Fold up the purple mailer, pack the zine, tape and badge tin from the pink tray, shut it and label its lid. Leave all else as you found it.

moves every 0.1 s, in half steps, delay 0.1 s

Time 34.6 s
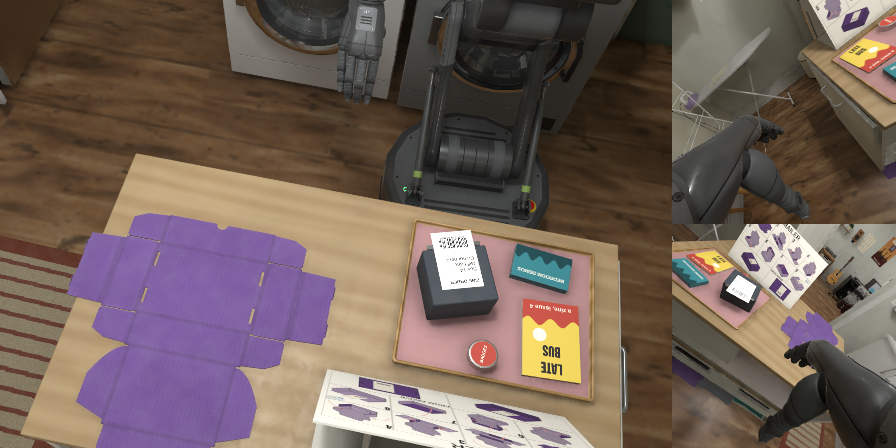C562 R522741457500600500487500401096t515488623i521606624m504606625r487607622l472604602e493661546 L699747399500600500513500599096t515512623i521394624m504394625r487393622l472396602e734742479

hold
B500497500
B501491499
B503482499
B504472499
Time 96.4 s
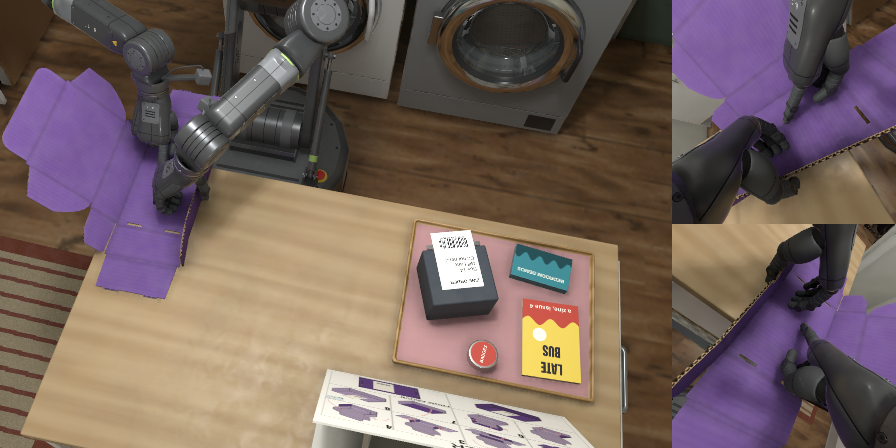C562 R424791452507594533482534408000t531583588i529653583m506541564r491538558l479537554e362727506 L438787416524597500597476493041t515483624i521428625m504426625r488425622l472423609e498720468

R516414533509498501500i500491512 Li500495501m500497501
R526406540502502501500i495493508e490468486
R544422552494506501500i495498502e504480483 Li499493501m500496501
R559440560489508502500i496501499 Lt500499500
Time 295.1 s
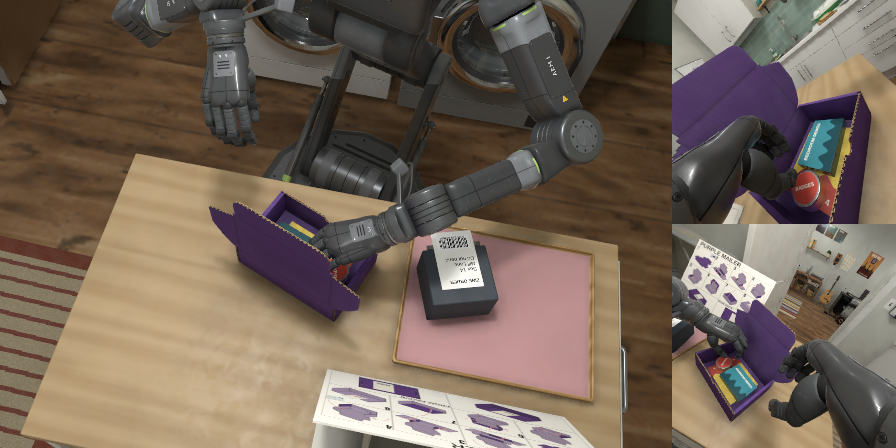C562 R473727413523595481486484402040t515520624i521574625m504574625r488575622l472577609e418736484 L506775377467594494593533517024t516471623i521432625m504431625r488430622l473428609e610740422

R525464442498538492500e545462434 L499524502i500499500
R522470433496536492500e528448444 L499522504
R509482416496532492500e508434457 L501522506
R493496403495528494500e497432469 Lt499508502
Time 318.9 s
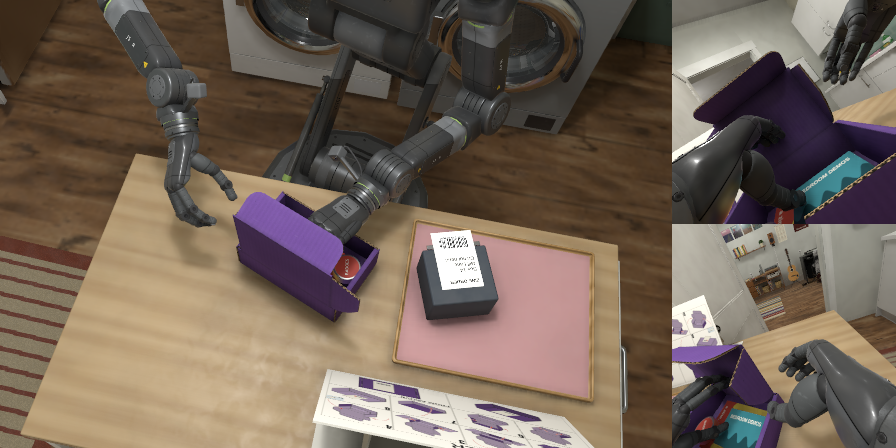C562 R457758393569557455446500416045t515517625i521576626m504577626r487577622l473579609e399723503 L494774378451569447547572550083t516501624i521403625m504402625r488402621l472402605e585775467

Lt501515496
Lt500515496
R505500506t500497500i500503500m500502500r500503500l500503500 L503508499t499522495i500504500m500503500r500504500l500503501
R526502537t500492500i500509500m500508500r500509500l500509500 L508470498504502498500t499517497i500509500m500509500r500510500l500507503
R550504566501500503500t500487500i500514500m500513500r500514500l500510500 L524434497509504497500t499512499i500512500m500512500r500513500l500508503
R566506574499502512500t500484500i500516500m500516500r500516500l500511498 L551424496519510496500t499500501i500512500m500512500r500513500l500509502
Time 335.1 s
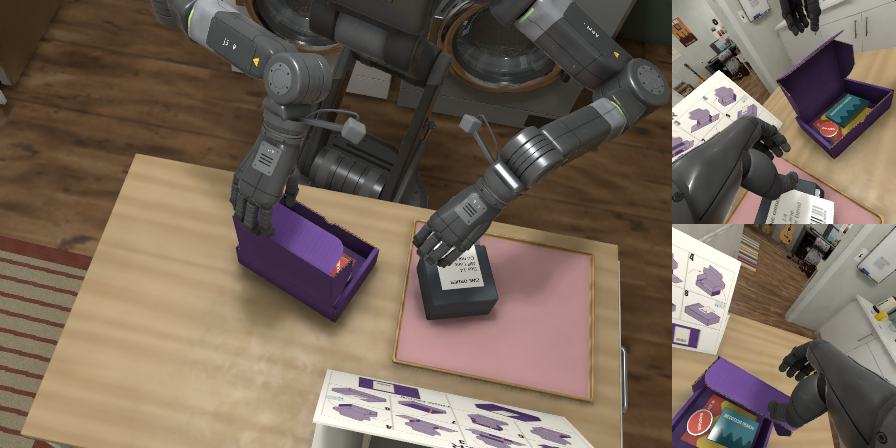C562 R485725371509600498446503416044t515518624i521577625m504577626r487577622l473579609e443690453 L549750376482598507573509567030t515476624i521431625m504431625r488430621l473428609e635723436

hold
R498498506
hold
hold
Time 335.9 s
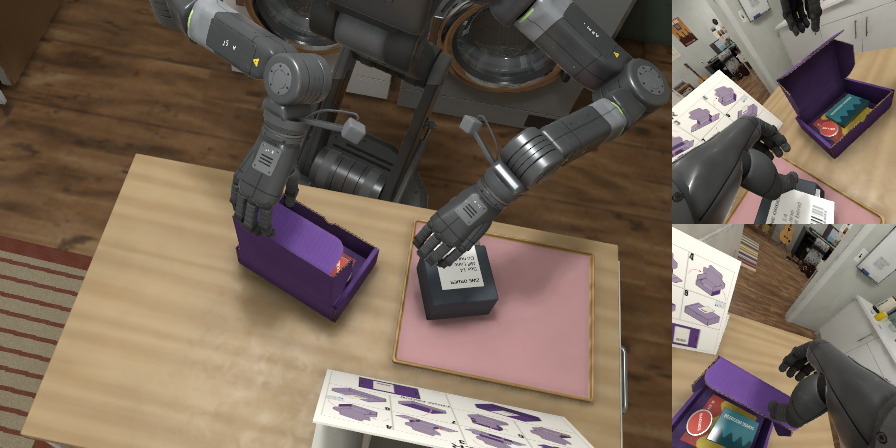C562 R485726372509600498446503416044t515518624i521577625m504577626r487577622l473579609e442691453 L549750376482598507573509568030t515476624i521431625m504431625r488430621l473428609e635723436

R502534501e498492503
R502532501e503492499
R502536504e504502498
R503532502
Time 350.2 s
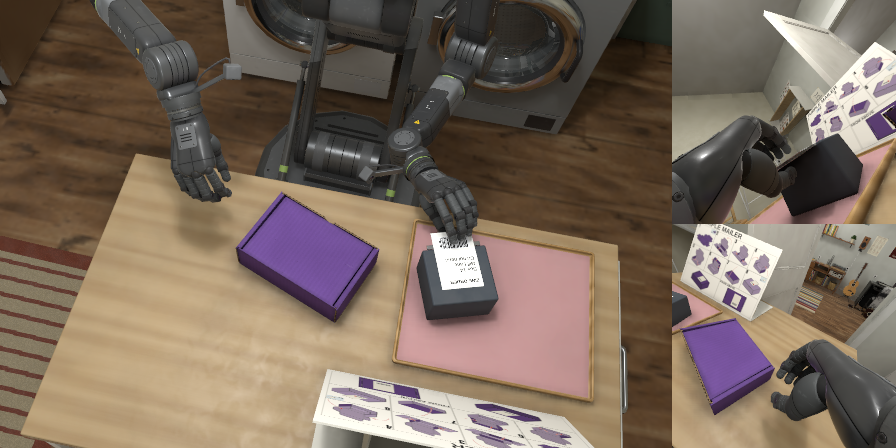C562 R459755403535593492499491400020t515530624i521564625m504564625r487565622l473567609e397718496 L563773388535537414486593534022t515471624i521434626m504434625r488433621l473431609e584776506

hold
hold
hold
L500498500
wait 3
Lt500496500i500507499m500504500r500504500l500505500
hold
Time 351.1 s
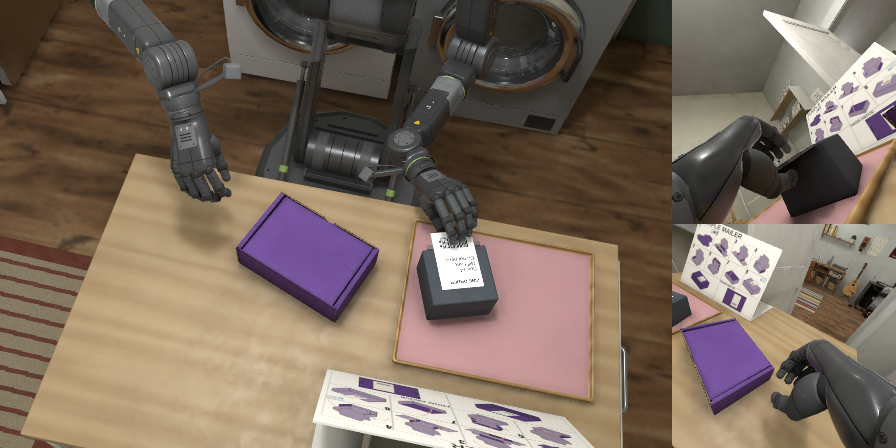C562 R459755403535593492499491400020t515530624i521564625m504564625r487565622l473567609e397718496 L562773388535537414486593535024t515473624i521433626m504434625r488433621l473431609e584776506

Li500506499m500504500r500504500l500505500
Lt500497500i500504500m500504500r500504500l500505500
Lt500497500i500504500m500504500r500504500l500505500
Lt500497500i500504500m500504500r500504500l500505500
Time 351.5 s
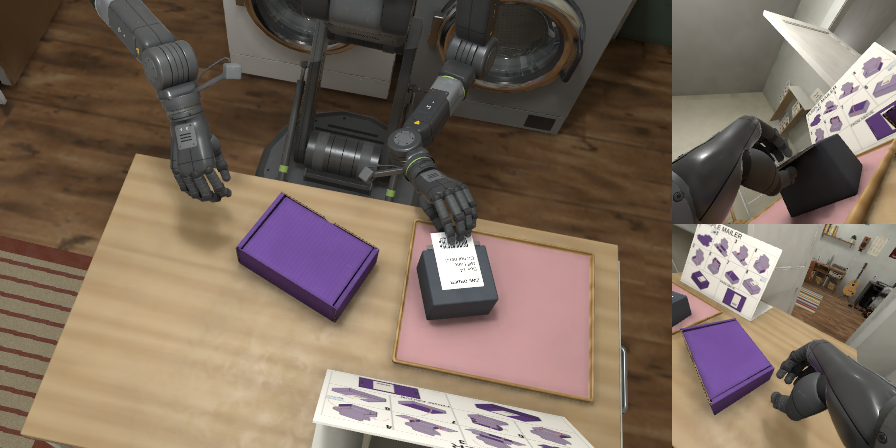C562 R459755403535593492499491400020t515530624i521564625m504564625r487565622l473567609e397718496 L562773388535537414486593535014t515468624i521441625m504439625r488438621l473437609e584776506

Lt500497500i500504500m500504500r500504500l500505500
Lt500497500i500504500m500504500r500504500l500505500
Lt500497500i500499500m500504500r500504500l500505500
Lt500496500m500505500r500504500
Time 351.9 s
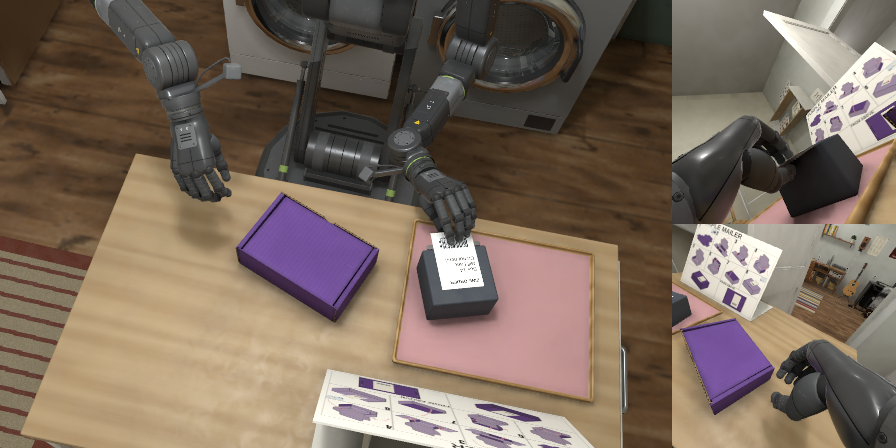C562 R459755403535593492499491400020t515530624i521564625m504564625r487565622l473567609e397718496 L562773388535537414486593535005t515465624i521445626m504444625r488443621l473444609e584776506

Lm500499500r500504500
Lt499496500r500503500
Lt499496500m500499499r499500500
Lt500496500
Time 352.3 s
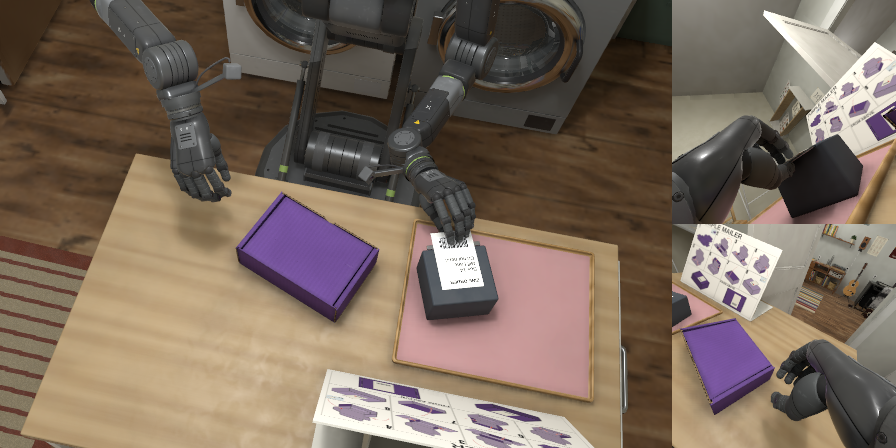C562 R459755403535593492499491400020t515530624i521564625m504564625r487565622l473567609e397718496 L562773388535537414486593535002t515461624i521443625m504444625r488447622l473447609e584776506

Lt501494498i500504499m500503499r500502499
Lt502487494i499508497m500505498r501503499
Lt502481491i499511496m500507497r501504498
Li499509496
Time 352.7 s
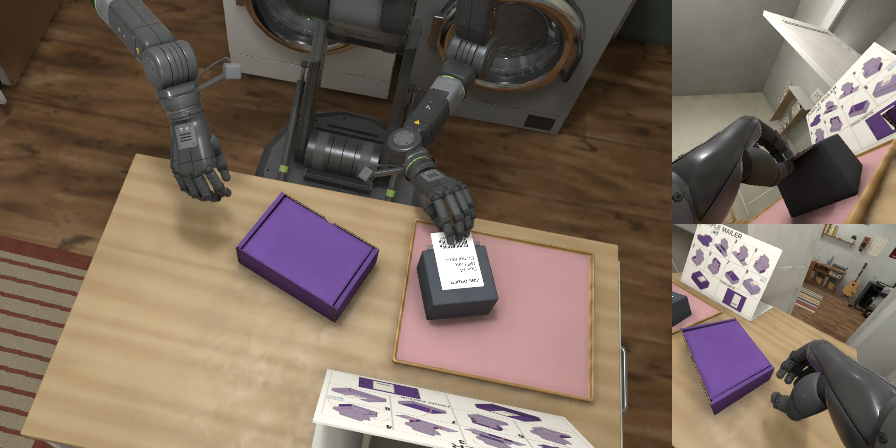C562 R459755403535593492499491400020t515530624i521564625m504564625r487565622l473567609e397718496 L562773388535537414486593535000t515459624i521445625m504444625r487446622l473447609e584776506

L502500501l500501500
L502496501
L502486501t502483493e509498497
L502476501i500508497e515496493
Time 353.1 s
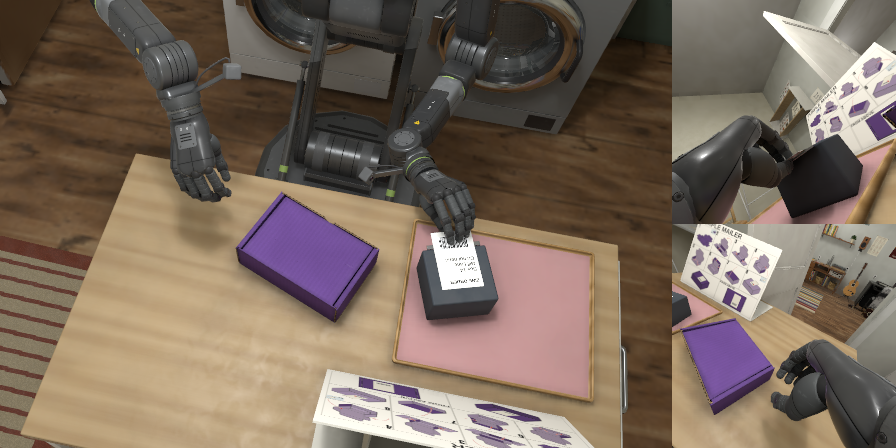C562 R459755403535593492499491400020t515530624i521564625m504564625r487565622l473567609e397718496 L562773388535537414486593535000t515457623i520446624m504445625r487447621l473448609e584776506

L502472501e516496491
L502454501e523496484
L502424501e525494478
L496398502500502500500e513496477
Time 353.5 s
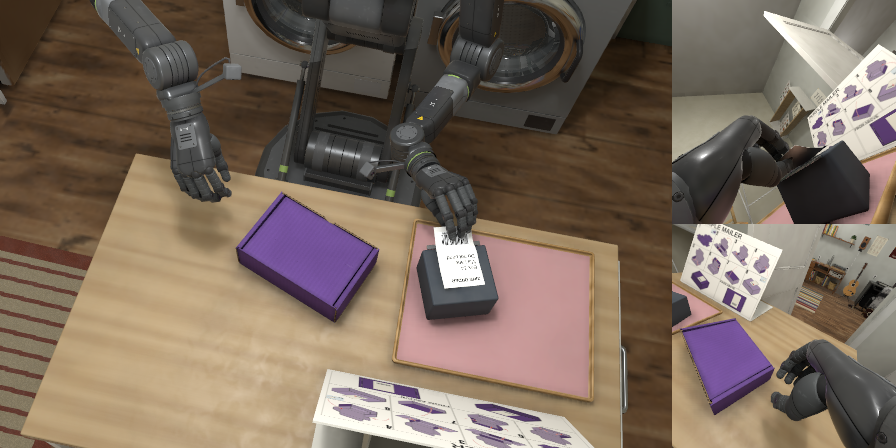C562 R459755403534594492499491400020t515530624i521564625m504564625r487565622l473567609e397718496 L563767388535538414486593535000t515456623i521445625m504446625r488449620l473448609e588776504

L489392502500506500500
L471406504500514500500
L448424505500526500500t501486493i499510496m501506497r500499501
L428454509502534501500
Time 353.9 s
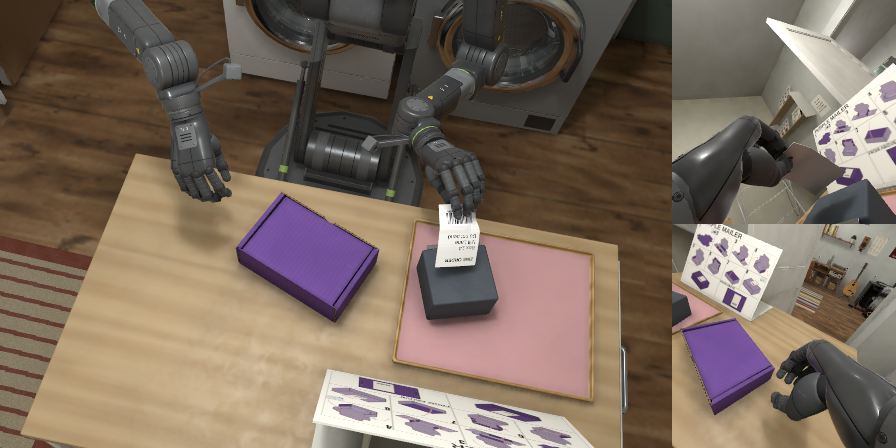C562 R459755403535593492500491400020t515530624i521564625m504564625r487565622l473567609e397718496 L560747389531538413488593536000t515456623i521445625m504445625r488450620l473448609e589775499

L419478508500538500500
L413496511500538500500e509496487
L408506514500536500500e503496488
L403512518499534502500e494498491
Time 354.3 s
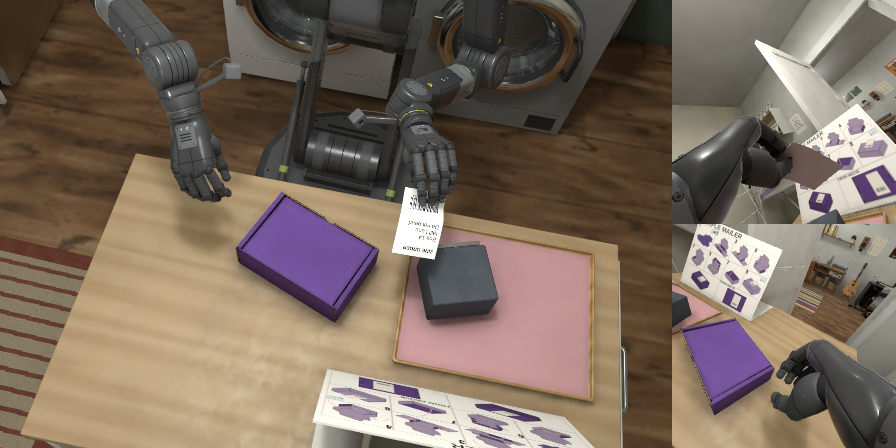C562 R459755403535593492500491400020t515530624i521564625m504564625r487565622l473567609e397718496 L543741390509538408497592538000t515456622i520445625m505446625r488449621l473448609e589775497

L402518520499532502500e484502491
L400524522500530500500e478504493
L402526523500526500500e478502490
L404524524499526502500e488494472
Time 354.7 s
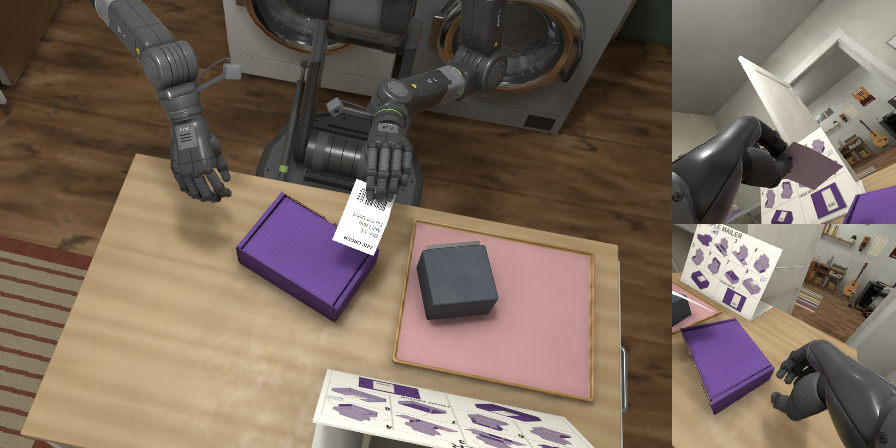C562 R459755403534594492500491400020t515530624i521564625m504564625r487565622l473567609e397718496 L521745394488538408505592538000t515456622i520445625m505446625r488449621l473448609e586775495

L404526524499526502500e490492464
L427522518500520500500t501486494r500501500e494492467
L462512510e495496482
hold
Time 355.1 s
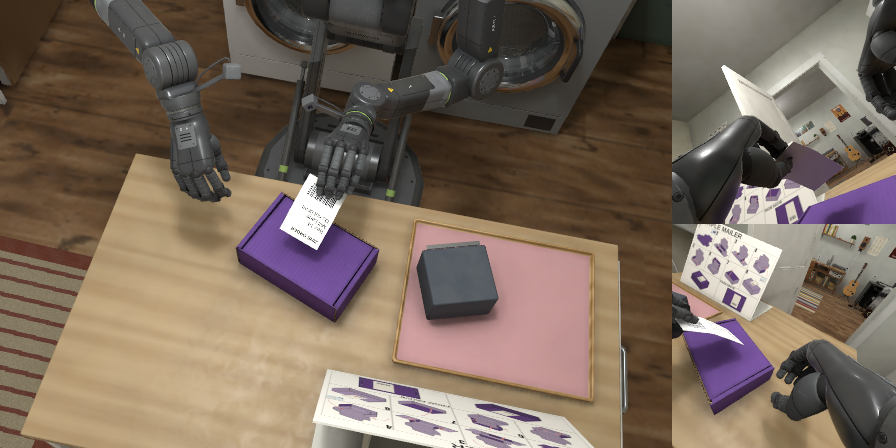C562 R459755403535593492499491400020t515530624i521564625m504564625r487565622l473567609e397718496 L502750398473538411511593536000t515456622i520445625m505446625r488449621l473448609e583774489

L503498502
hold
L501500498
L491514482t501487495m500507497r500501500e495496482
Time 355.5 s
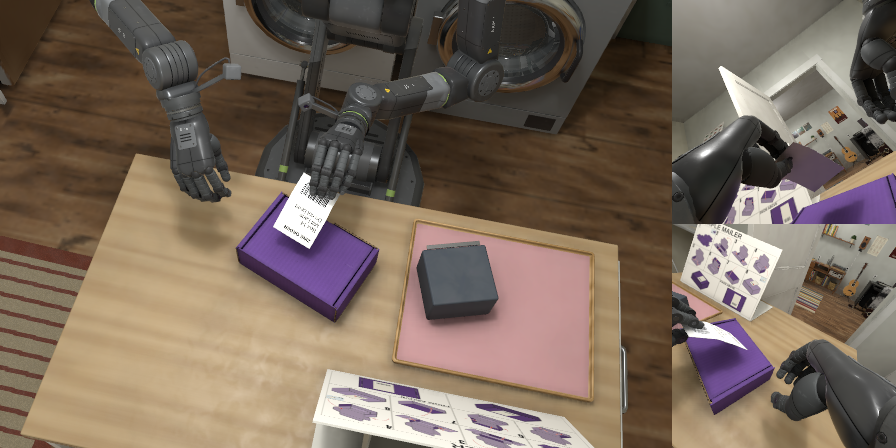C562 R459755403535593492499491400020t515530624i521564625m504564625r487565622l473567609e397718496 L500751398472538412511593536000t515456622i520445625m505446625r488449621l473448609e583774488

L480526465e493488457
L474534456e485486451
R508498496501502503500 L475534459
R535504473503502507500e527498458 L486532481t501486494m500506497r500501499
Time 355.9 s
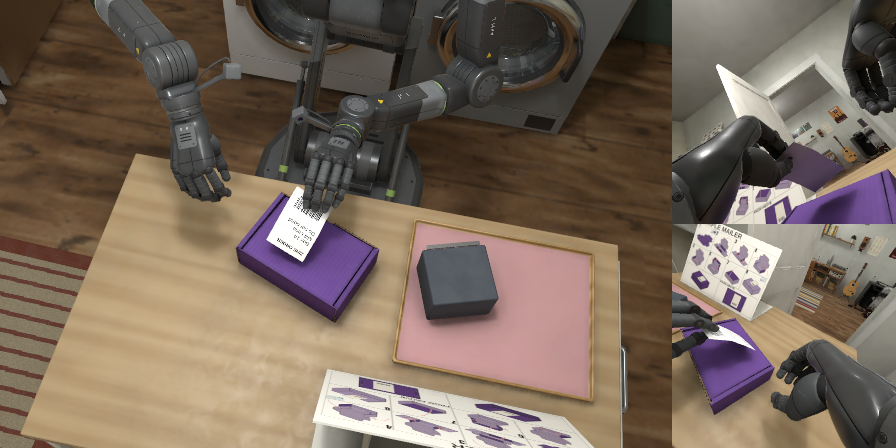C562 R459755403535593492499491400020t515530624i521564625m504564625r487565622l473567609e397718496 L497755392473538412512593536000t515456623i520446625m504446625r488450621l473448609e582772482

R568510450505502513500e555500419 L503530502503502499500
R588514435508502517500e578502401 L516530516508502498500
R592516432506504519500e589498401 L518530517509500497500
R588520435506504519500 L511528515509500497500
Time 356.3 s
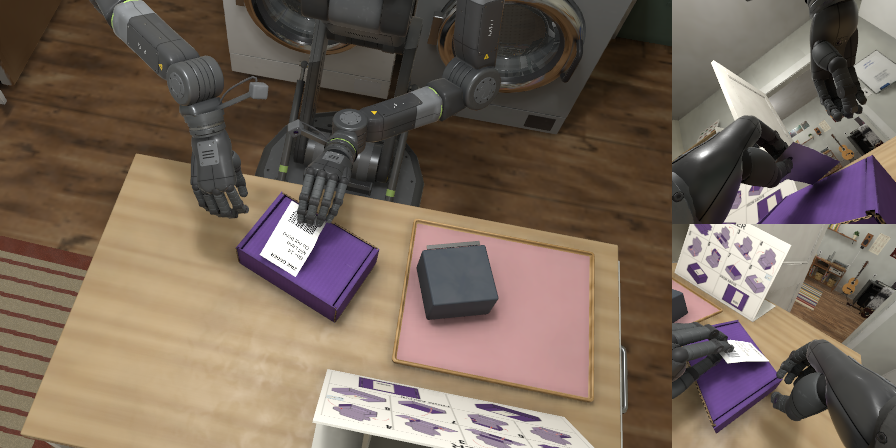C562 R469757395527596495499495400020t515530624i521564625m504564625r487565622l473567609e407718483 L496762391472540413512592538000t515456623i520446625m504446625r488451620l473448609e581772482

R583528438506504516500 L507530515509500497500
R569550453505504513500 L507530515512500496500
R549564468503504509500 L507528512512500496500
R526556486501502506500 L504518508
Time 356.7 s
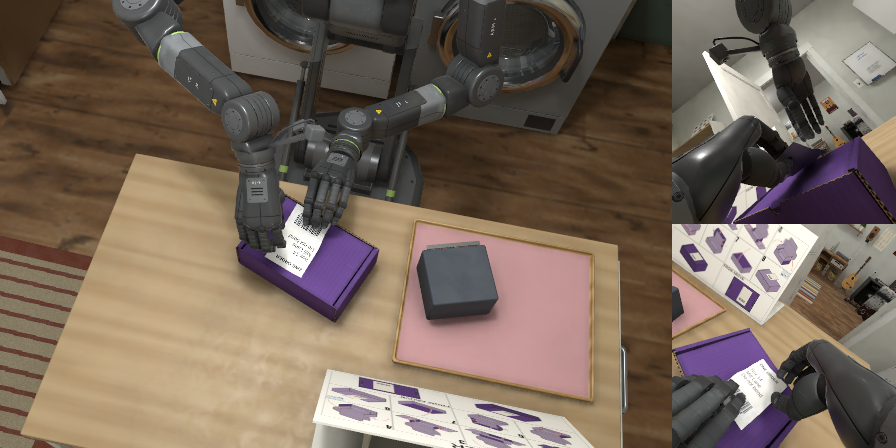C562 R485764382516599499496500400020t515530624i521564625m504564625r487565622l473567609e426718467 L498769394473547416514588545000t515456623i520446625m504446625r488451620l473448609e583773485

R509534497
R499518502 Lt500487495
R499518502
R499522502t499499500
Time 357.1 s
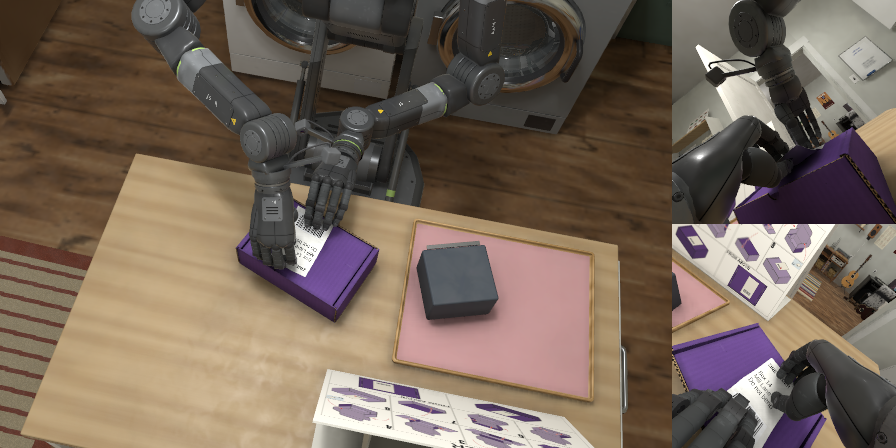C562 R489772380514599500495500400019t516530624i521564625m504563625r487565622l473567609e432722466 L498772395474550417515587548000t515457623i520446624m504446625r487450621l473448609e583773486

R499524504m500502501 Lt501485494i500507498
R499524504r500501500
Rm500503502 Lt501483493r501502499
Rm500504502
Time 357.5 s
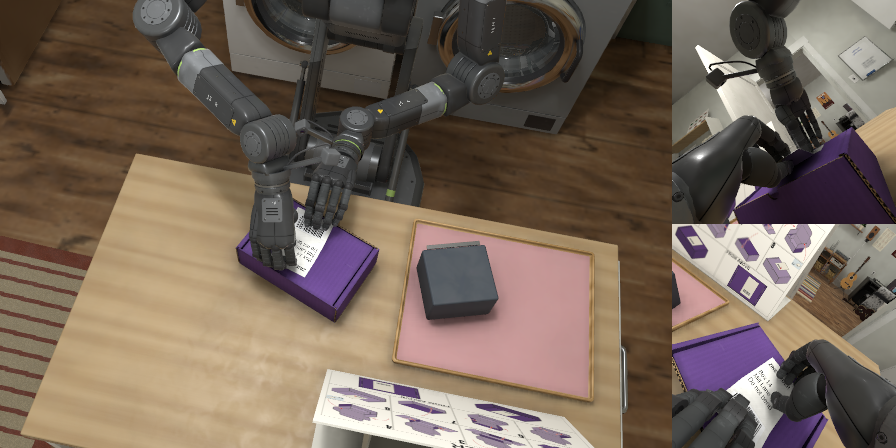C562 R489773380514599498495499400019t516529624i521564625m504562624r487564621l473567609e432723466 L498772395474550417515587547000t514458624i521448624m504446625r487449621l473448609e583773486

Rt499502500i500499500m500502501
Rt500506499i500497499m500501501
Rt500508498i500496499m500500501 Lt500491497i500503499m501503499r500501499
Lt500501500i500501500m500501500r499500500
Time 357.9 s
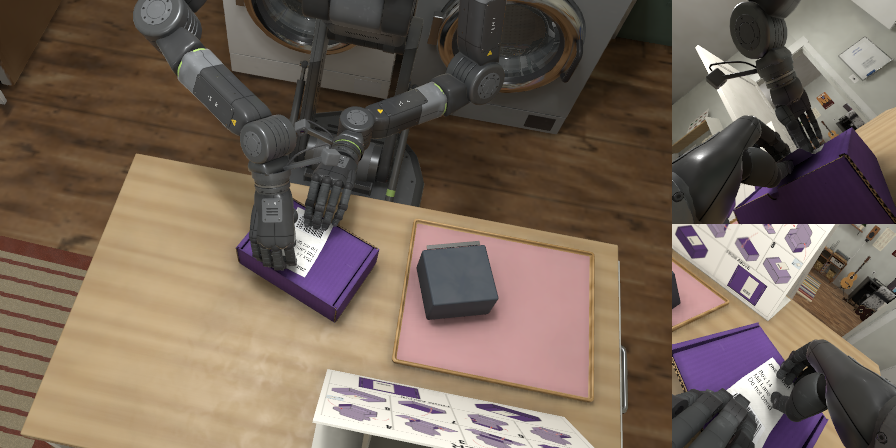C562 R489773380514599499495499400018t516530624i521563625m504562624r488564621l473567609e432723466 L498772395474550417515587547000t514458624i521448625m504446625r488449621l473448609e583773486

Li500499500m500499500r500498500l500499500
Rt499493502i500504501m500504503 Lt500502500i500498500m500498500r500497500l500498500
Ri500504501m500505503r500503502 Lt500502500i500497500m500497500r500497500l500497500
Rm500506504r500504502 Lt500503500i500497500m500497500r500497500l500496500
